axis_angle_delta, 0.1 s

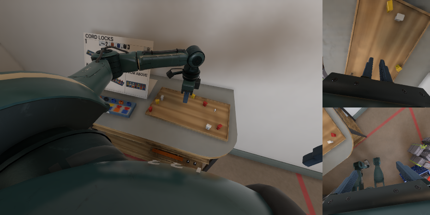R 343 -176 1032, 0 0 -100, 0 -100 0, 110. L 505 240 856, -1 -1 -100, 92 40 -1, 19. Base. Head 40 48. Camera 90 50 1281, 52 43 -74, 64 -77 0

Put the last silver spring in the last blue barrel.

right position: 0.0 0.0 0.0; rotation: 0.94 0.34 -0.04 0.1
left position: 3.5 -5.2 0.1; rotation: -0.09 -0.99 -0.09 0.3
